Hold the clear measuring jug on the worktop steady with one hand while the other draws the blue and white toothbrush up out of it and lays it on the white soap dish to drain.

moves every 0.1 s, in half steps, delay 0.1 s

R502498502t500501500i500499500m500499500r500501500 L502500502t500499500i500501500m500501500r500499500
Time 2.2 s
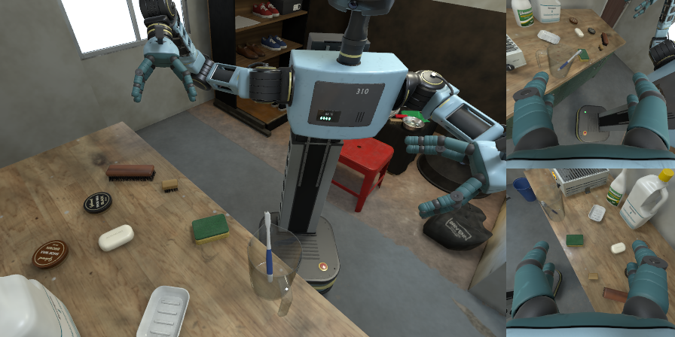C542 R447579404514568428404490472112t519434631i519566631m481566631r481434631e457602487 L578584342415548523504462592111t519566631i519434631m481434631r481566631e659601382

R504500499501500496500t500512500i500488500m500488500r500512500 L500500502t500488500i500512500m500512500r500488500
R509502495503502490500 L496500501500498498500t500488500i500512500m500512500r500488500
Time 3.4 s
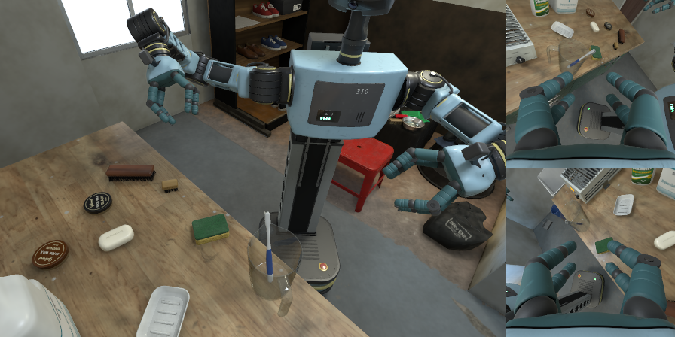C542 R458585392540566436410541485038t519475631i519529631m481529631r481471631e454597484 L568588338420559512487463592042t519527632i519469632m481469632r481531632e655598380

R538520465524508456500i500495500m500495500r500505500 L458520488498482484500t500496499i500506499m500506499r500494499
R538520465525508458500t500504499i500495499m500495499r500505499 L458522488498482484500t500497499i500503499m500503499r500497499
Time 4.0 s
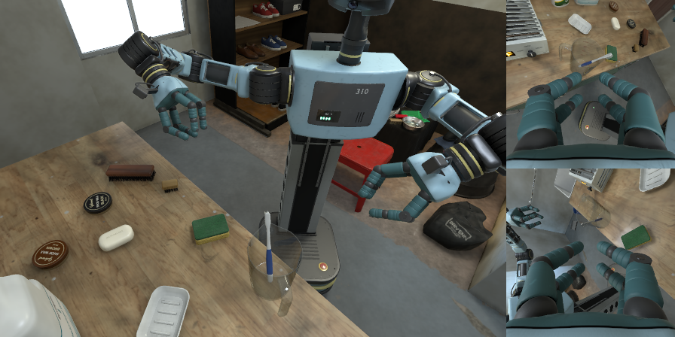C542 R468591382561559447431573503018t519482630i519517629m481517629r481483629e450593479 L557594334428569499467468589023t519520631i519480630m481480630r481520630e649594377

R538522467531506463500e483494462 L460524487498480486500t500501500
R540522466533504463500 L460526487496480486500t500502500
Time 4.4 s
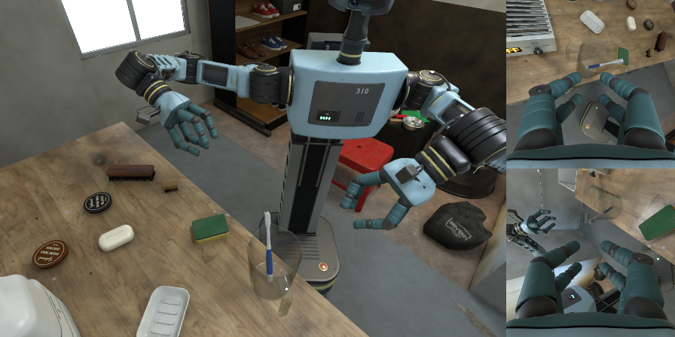C542 R474595376572554456449584519027t519478631i519522631m481522631r481478631e447592473 L550599331434575490455472585024t519521631i519480631m481480631r481520631e643592376

R540524466536502467500 L462528489496480488500
R538524467536502467500 L462528489496480488500
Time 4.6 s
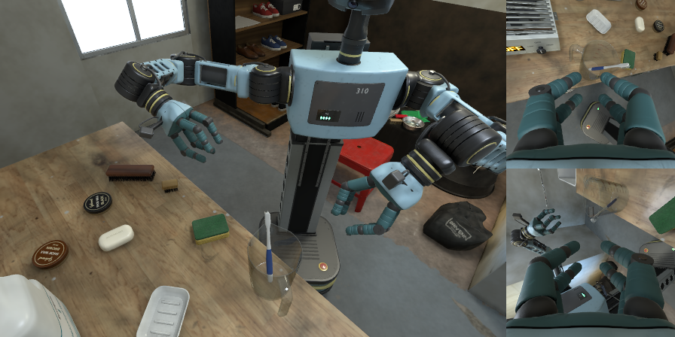C542 R477597373577550461458586528027t519478631i519522631m481522631r481478631e446591469 L546601330438577485449475582025t519521631i519480631m481480631r481520631e640591375

R538524467538502469500 L462528489496480488500
R538524467538500469500 L462528489494480489500
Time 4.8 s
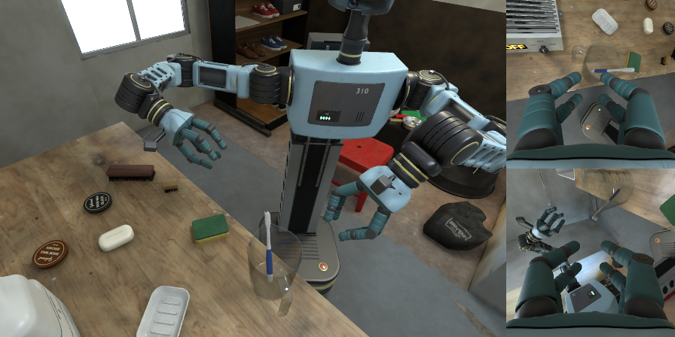C542 R480599370582546465467587537028t519478631i519522631m481522631r481478631e444590465 L543604329442579481444477580025t519521631i519480631m481480631r481520631e637590375

R540524466540498470500 L466528490494480489500
R540524466541498472500 L468528490494482489500
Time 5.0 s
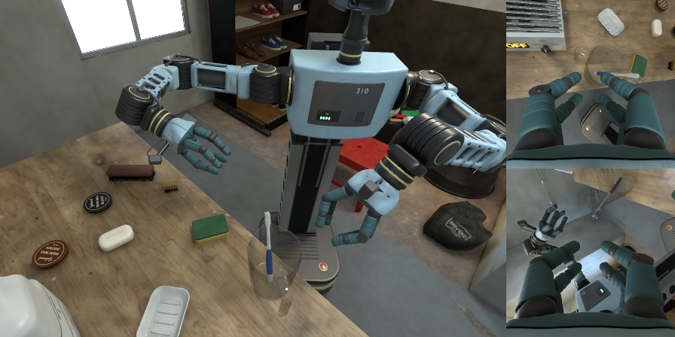C542 R483601368586542471474584547028t519478631i519522631m481522631r481478631e443589461 L540607327446581477439480576025t519521631i519480631m481480631r481520631e634589374

R542524468541498474500 L471524492497482490500
R542524468541498474500 L473522492495484493500
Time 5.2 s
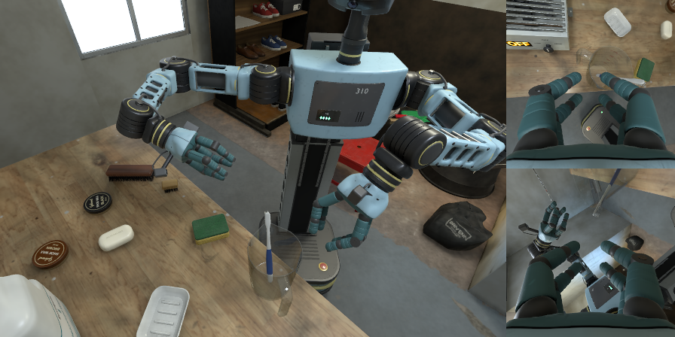C542 R486603365589538476481580557028t519478631i519522631m481522631r481478631e442589455 L537609326450582473434483573025t519521631i519480631m481480631r481520631e631588374

R540524468543496476500 L475520493495486493500
R540524468543494476500 L479520495495486493500
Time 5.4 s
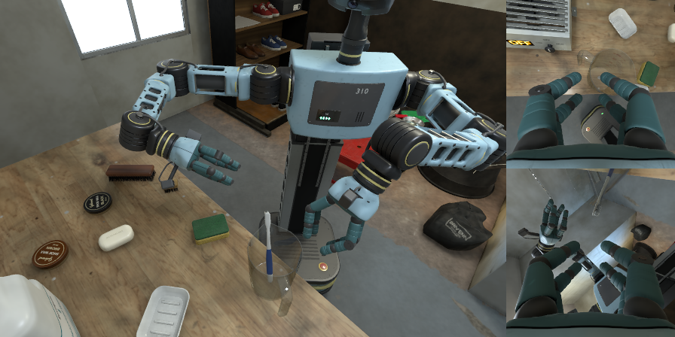C542 R490605362592534482486574566028t519478631i519522631m481522631r481478631e442589450 L534611325453583470430486570025t519521631i519480631m481480631r481520631e627587374

R538524471541494478500 L479518497497488492500
R537524473538494481500 L481516496497488494500
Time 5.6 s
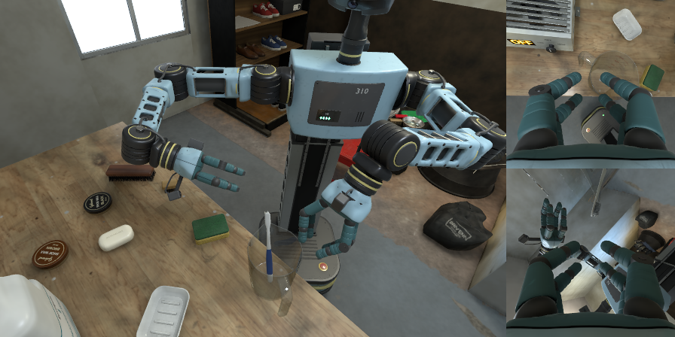C542 R493607359595529488490566575028t519478631i519522631m481522631r481478631e441590444 L532613325456584467427488568025t519521631i519480631m481480631r481520631e625587374

R533520475534494483500 L485514496497490496500
R530516480531494488500 L488512498497492496500
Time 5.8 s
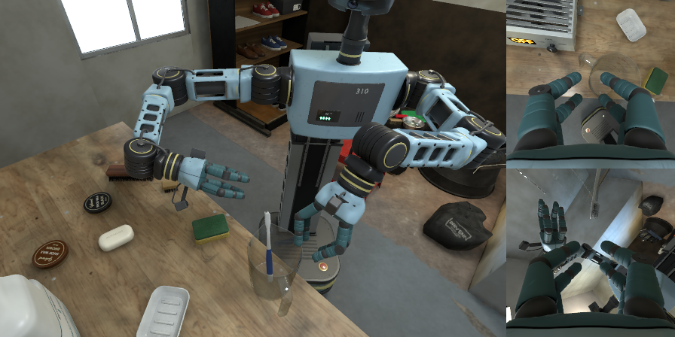C542 R496609357597525492492558581028t519478631i519522631m481522631r481478631e442591439 L531614324459584466425490565025t519521631i519480631m481480631r481520631e622587375

R524512485525496491500 L490510497497494496500
R520510487519496493500 L492508499497494496500
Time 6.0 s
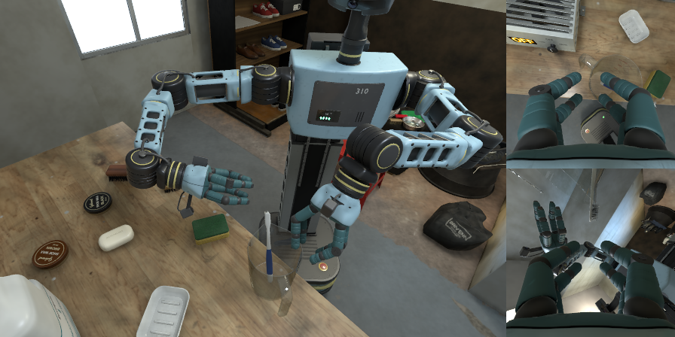C542 R498610355598522496492551586028t519478631i519522631m481522631r481478631e442591435 L530615323460584464423491564025t519521631i519480631m481480631r481520631e620586375

R513506492511498494500 L494506501
hold
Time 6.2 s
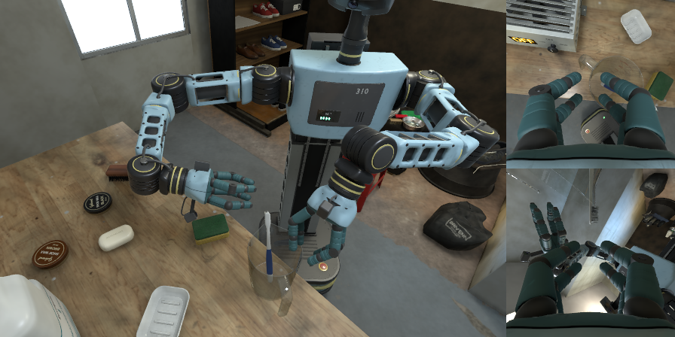C542 R499611354598520498492547588028t519478631i519522631m481522631r481478631e443592432 L529616323461585463423492563025t519521631i519480631m481480631r481520631e618586375

R504500501502500500500
hold
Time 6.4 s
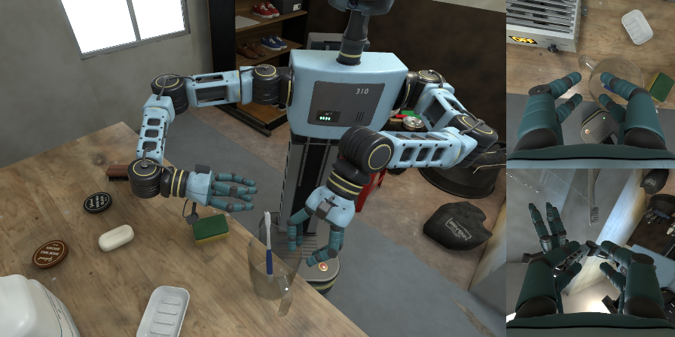C542 R500612353598519499492545589028t519478631i519522631m481522631r481478631e443592430 L528617323462585463422493562025t519521631i519480631m481480631r481520631e618586375

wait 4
R504498503 L504498503
R505498505
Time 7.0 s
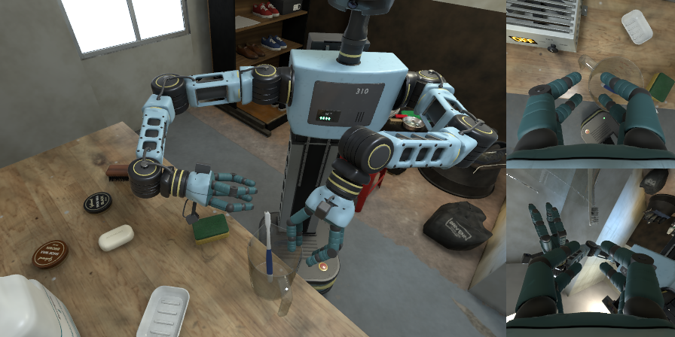C542 R500612353598519499492545589028t519478631i519522631m481522631r481478631e443592430 L528617323462585462422493562025t519521631i519480631m481480631r481520631e618586375

hold
hold
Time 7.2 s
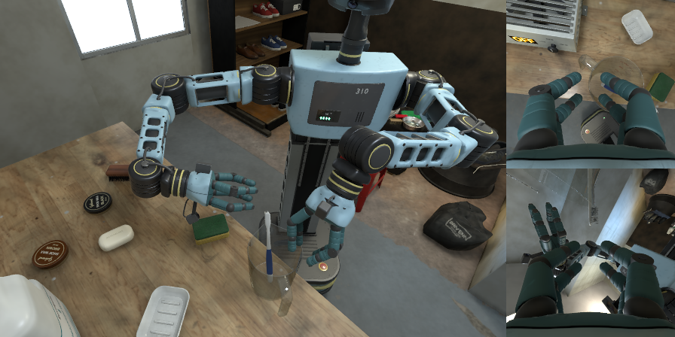C542 R500612353598519499492545589028t519478631i519522631m481522631r481478631e443592431 L528617323462585462422493562025t519521631i519480631m481480631r481520631e618586375

L503498504
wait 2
R510504501 L500514502
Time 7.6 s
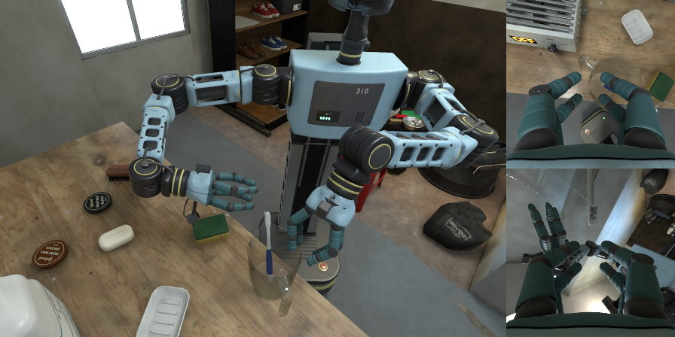C542 R500612354598519499492545589028t519478631i519522631m481522631r481478631e443592431 L529617323462585462422493562025t519521631i519480631m481480631r481520631e618586375

R518512498 L498532500
R528524496 L494554499
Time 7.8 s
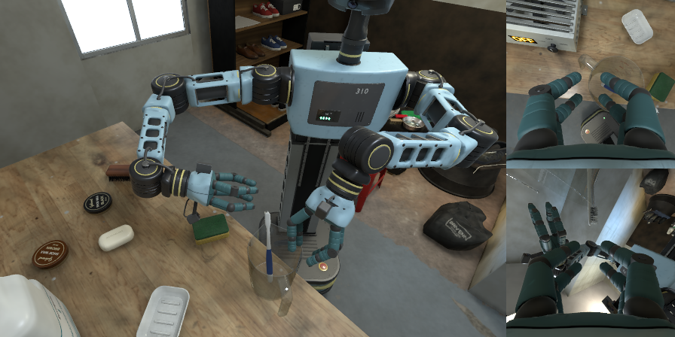C542 R500612354598519499492545589028t519478631i519522631m481522631r481478631e443592431 L528618323462585462422493562025t519521631i519480631m481480631r481520631e618586375

R535530493 L492564499
R537532493 L492566499
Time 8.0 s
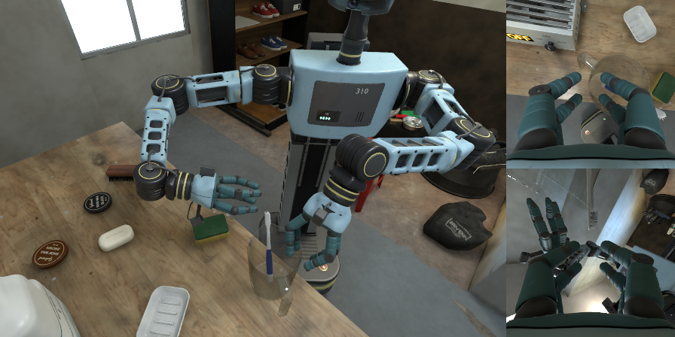C542 R503614353598519499492545589028t519478631i519522631m481522631r481478631e443593430 L528622323462585463422493562025t519521631i519480631m481480631r481520631e618588375

R538530495 L494558499
R534526495 L496546501
